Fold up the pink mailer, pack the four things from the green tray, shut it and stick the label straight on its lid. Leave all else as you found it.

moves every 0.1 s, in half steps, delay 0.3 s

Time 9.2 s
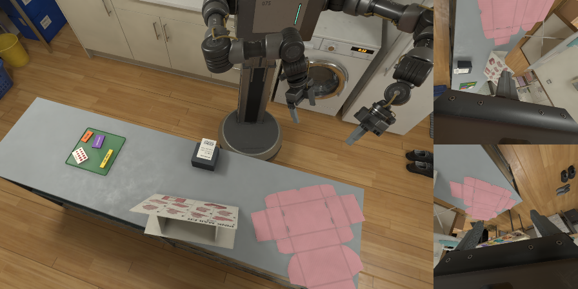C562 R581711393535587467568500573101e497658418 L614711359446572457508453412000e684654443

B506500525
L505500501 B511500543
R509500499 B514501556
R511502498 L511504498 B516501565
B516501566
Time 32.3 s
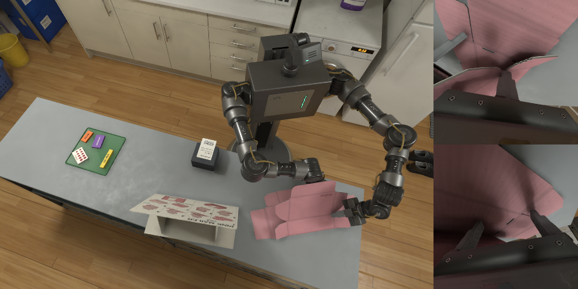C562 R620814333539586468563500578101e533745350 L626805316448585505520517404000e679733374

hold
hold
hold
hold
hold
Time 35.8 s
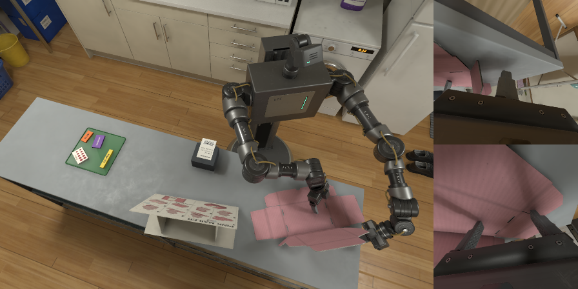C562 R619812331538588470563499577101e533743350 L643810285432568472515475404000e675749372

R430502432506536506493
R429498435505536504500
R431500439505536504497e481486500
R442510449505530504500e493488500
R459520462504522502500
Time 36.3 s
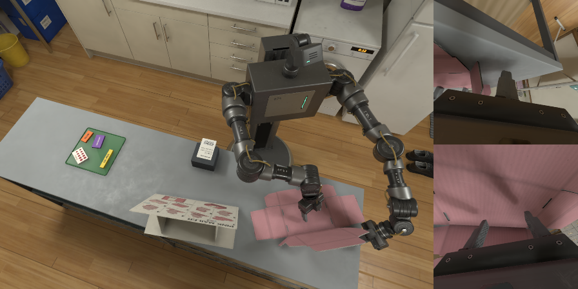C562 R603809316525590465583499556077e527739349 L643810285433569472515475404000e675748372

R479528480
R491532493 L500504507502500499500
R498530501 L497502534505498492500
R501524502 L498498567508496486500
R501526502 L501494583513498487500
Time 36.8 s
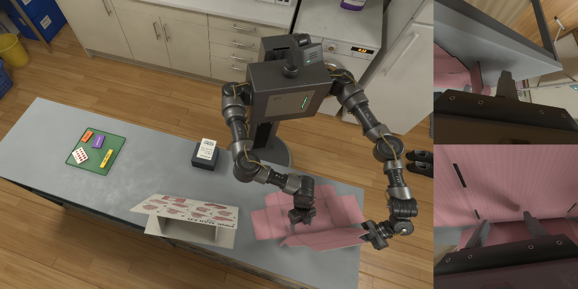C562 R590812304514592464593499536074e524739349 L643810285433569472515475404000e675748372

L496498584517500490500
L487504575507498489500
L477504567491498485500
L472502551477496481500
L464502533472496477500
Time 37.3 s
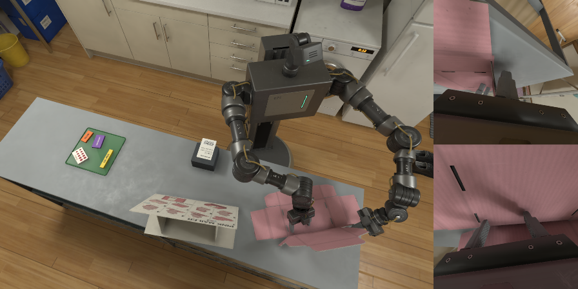C562 R590814304514591462593500536074e523741348 L642810301440576476515482403000e692743380

L457504521471494475500
L452506510473492474500
L448506498476488472500
L442506485480486470500
L442506469485486471500
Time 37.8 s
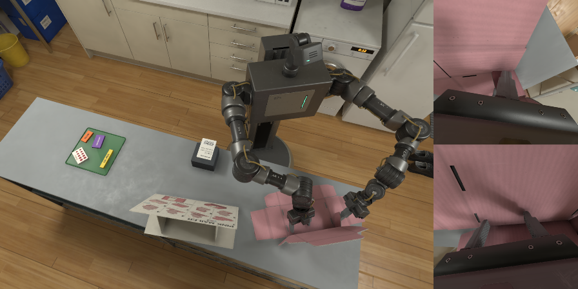C562 R590814304514591462593500536074e523741348 L634810314456580459515461409000e704744388

L448506456492486475500
L466506450498488480500
L483504452503492489500
L495502468
hold
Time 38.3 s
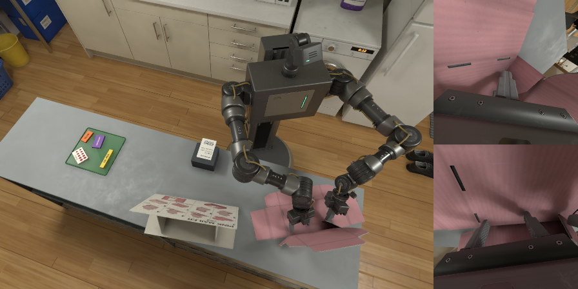C562 R590814304514591462593500536074e524741348 L620811310482580442513444418000e686741377

hold
hold
L510498517501506509500
L523492542501510518500
L535480559501512518500e588492546
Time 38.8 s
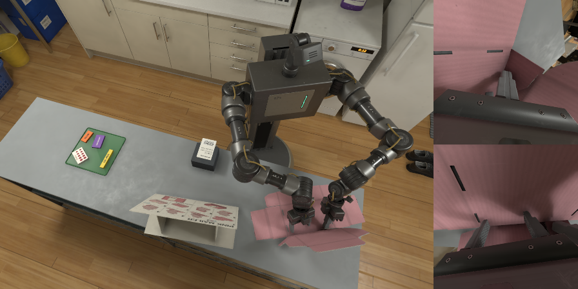C562 R590814304514591462593500535074e524741348 L618811305488581443513444418000e678740373

L535464556504510514500e577480547
R499526503503500501500 L530442543512506509500e553458538
L523430535520502507500
L508438544532500507500
L488458558540500509500
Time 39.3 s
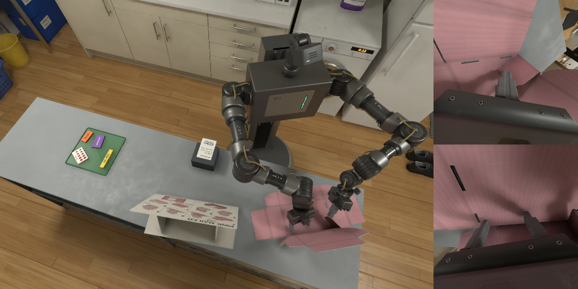C562 R590814304514591462593500535074e523741348 L624805316475580446513447416000e694738381

L465486574538502510500
L450510585534502510500
L446520590531502509500
L445522591531502509500e487506489
L446526585529502510500
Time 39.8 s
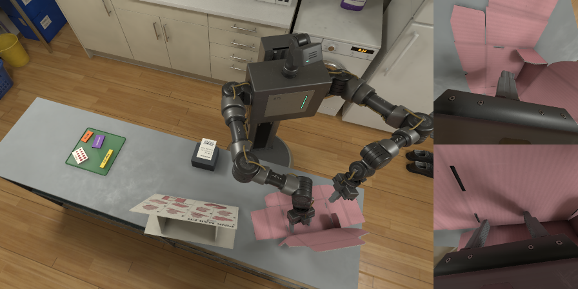C562 R590814304515591462593500535074e523741348 L621793332468590469515473405000e696728384

L448534577527500510500
L456548552517500506500
L463560524
L468566509
L473564505503500501500
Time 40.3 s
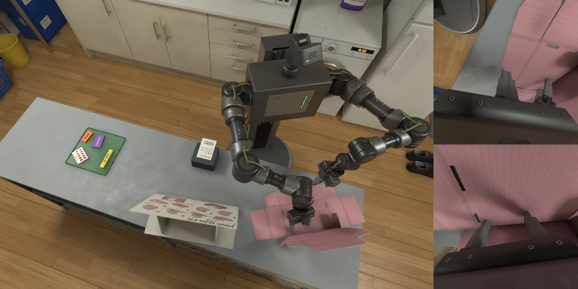C562 R590814304515591462593500535074e523741348 L607800354461592491516498401000e693731381

L485542502
L495516499
hold
hold
hold
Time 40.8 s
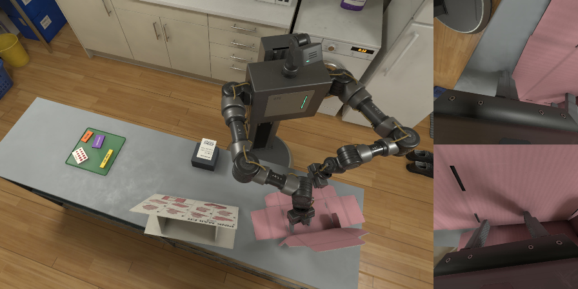C562 R590814304515591462593500535074e523741348 L601813357460592494516500401000e687742377

hold
L501500497
L499498498
hold
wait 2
L501514495
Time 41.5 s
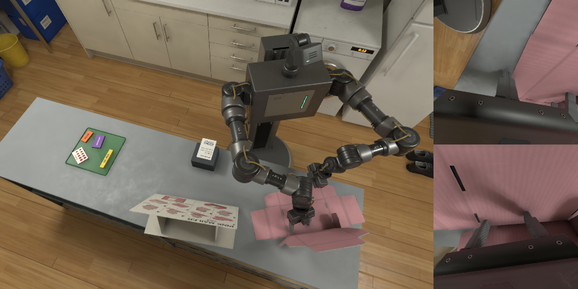C562 R590814304515591462593500535074e523741348 L601813357460591493516500401000e687742377

L502524492
L503522494
L501510495
L503508489
L504508484
L505508476e498496497
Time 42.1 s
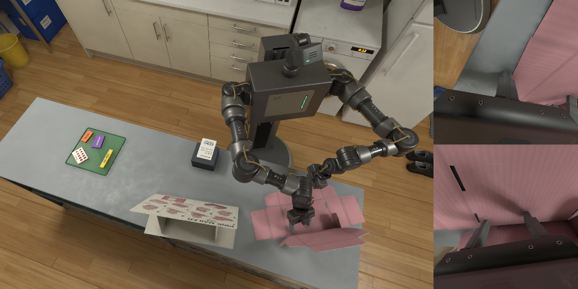C562 R590814304515591462593500535074e523741348 L601815357460591494515500401000e687744377

L505508476e496494500
L502508480
L502506480
L502498480493498500500
L502490480488498500500
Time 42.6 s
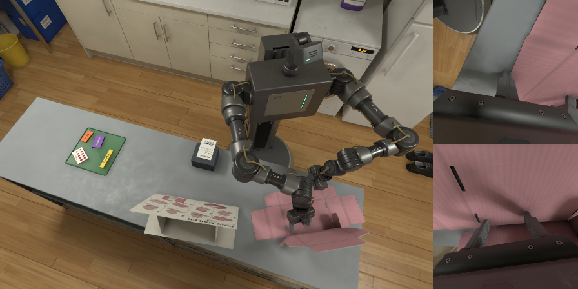C562 R590814304515591461594500535074e523741348 L601815355460591495515501401000e687743377

L501478478480498498500
L501472478469498495500
L500472477462498495500
L501476474460500496500
L501472467460500496500
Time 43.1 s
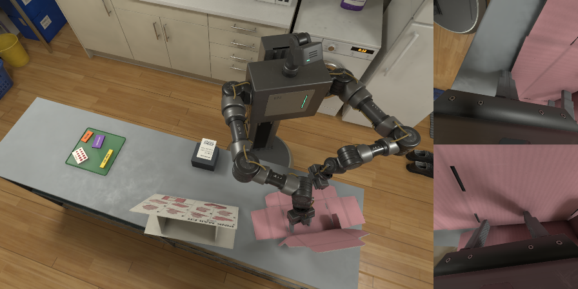C562 R590814304514591461594500535074e523741348 L602812354461591488515493401000e687741377

L503470459463498496500
L506472443472500500500
L510476431
L517488427505500504500
L519494430518500508500e518500510
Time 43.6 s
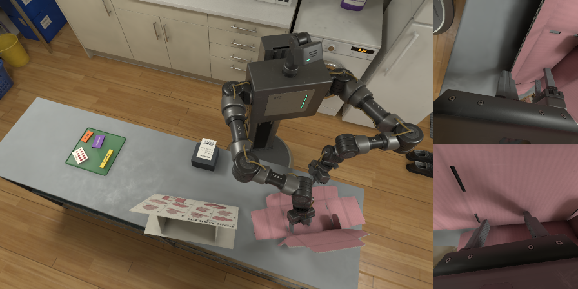C562 R590814304515591461594500535074e523741348 L602805350465585460514462408000e687736377

L522506431524500509500
L524518435523500507500
L522532443519500505500
L519540454515500502500
L515544466510498501500
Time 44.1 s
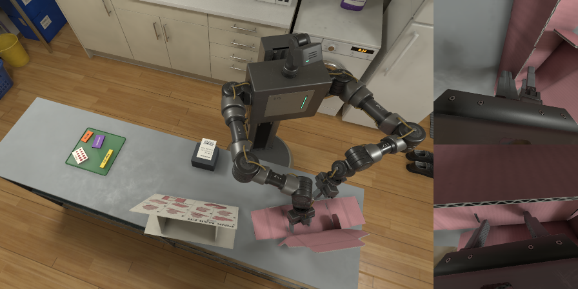C562 R590814304514591461594500535074e523741348 L606803333459586469515473405000e690737379

L514542476
L514538480
L513536483
hold
hold
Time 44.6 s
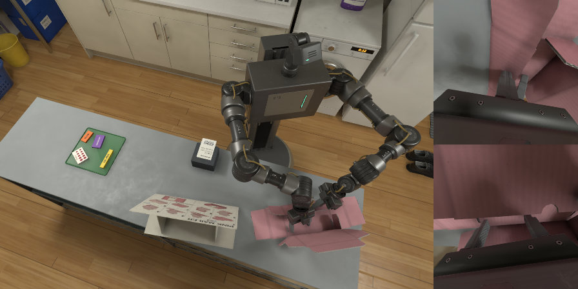C562 R590814304515591460594500535074e523742349 L607808326456587477514482403000e688741377

hold
hold
hold
hold
L507498508499498494500
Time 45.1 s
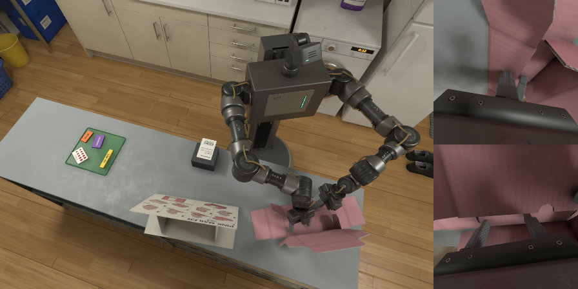C562 R590814304515591461594500535074e523742348 L607808326456587477515482403000e688742377

L504472530496498493500
L499462554493498492500e516464511
L501466564495498491500e513462511
L518480566502498492500e518468515
L538492564509498492500
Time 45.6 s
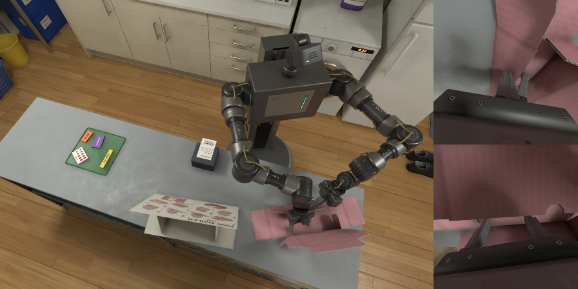C562 R590814304514591462594500535074e523741348 L608805330458587475515479403000e689740378

L555504561514498492500
L560510555515498494500
L564520548519500496500
L568528541520500498500
L569536526518500499500
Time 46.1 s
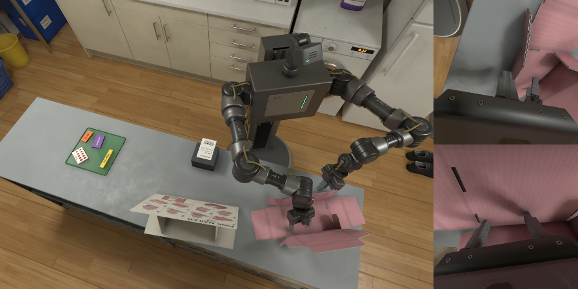C562 R590814304514591462594500535074e523741348 L616801347465591477516482403000e696733383

L567538511516500500523
L545528494
L521516481504500500540
L508506470502500499531e491492493
L506502464499500498534
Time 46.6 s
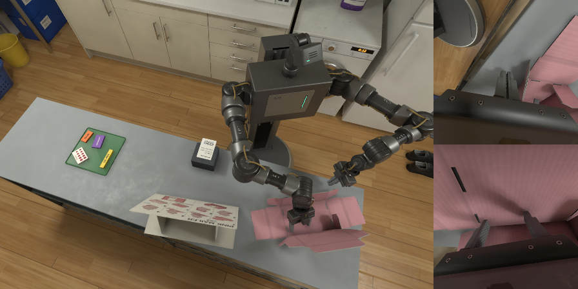C562 R590814304514591462594500535074e523741348 L633808355466594490516496401009e707737392

L501504451
L492504440497500499500
L471506436500500500500
L450506439503500501494
L432506456506500499500
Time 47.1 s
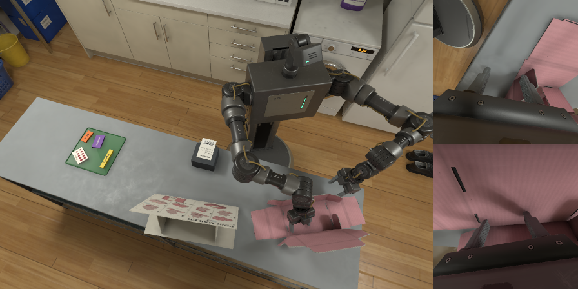C562 R590814304514591462594500535074e523741348 L635809347467594491516496401064e706737391

L426506474507498496472
L434506490505500497500
L449504496502500496468
L467504499
R502524503 L481502500500500500486
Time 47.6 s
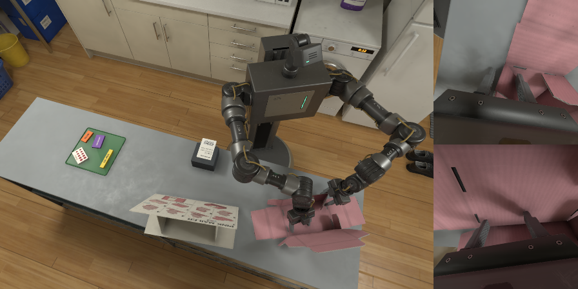C562 R590814304514591462594500535074e523741348 L620810336469595494516499401037e690737379

R503508501 L493502500
R507492500504498502500 L497502502501500502500
R516488504503494501500 L501502509501496502500
R525490511500490500500e515486502 L511502522500490500497
R533496520500486500500 L518502531500486500500
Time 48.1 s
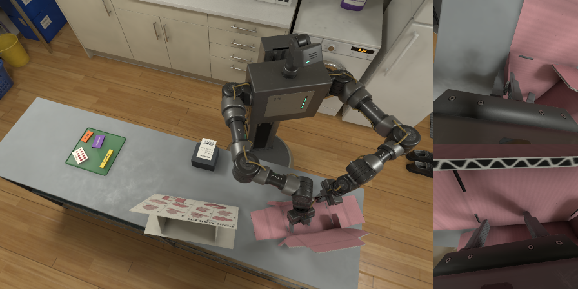C562 R590814304514592463593500536074e523741348 L614811336470595494516499401009e684737376

R539498523500482500500 L520502534500484500500
R537506520500484500500 L518502531503484501500
R530510515500486500500 L514502524503488501500
R517514509 L508502514502492499500
R506516503
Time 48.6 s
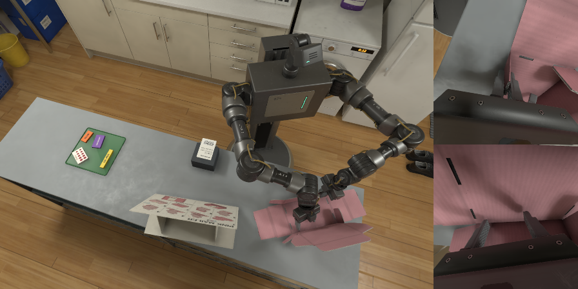C562 R597812308518592465589500546074e528739349 L617811342470595491527499404009e689737378

R500520500 L501502502500500500500
R500526500
hold
hold
L501502497500500500500
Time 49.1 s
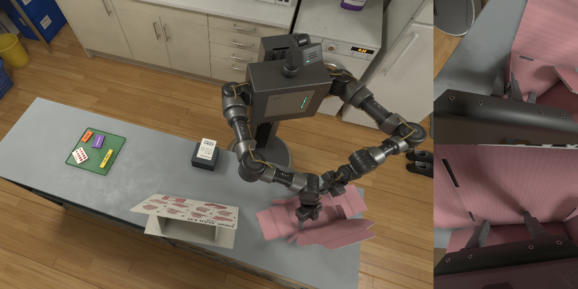C562 R601814309520592465587500550073e530741349 L618811345471595489531499405009e692738380

hold
hold
hold
L502502496503500501533
R500526500
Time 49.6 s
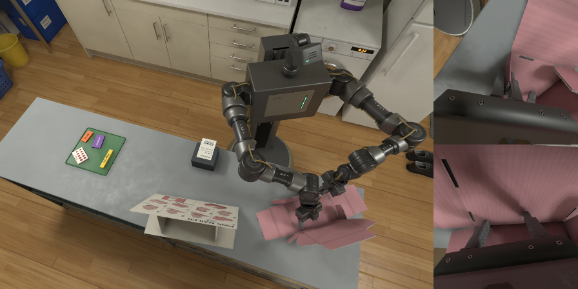C562 R601814309520592465587500550073e530741349 L618811345471595488532498405009e692738380

hold
hold
L501502497500500500512
L519488496502504503500
L542470492501508506504
L553450492500508507500
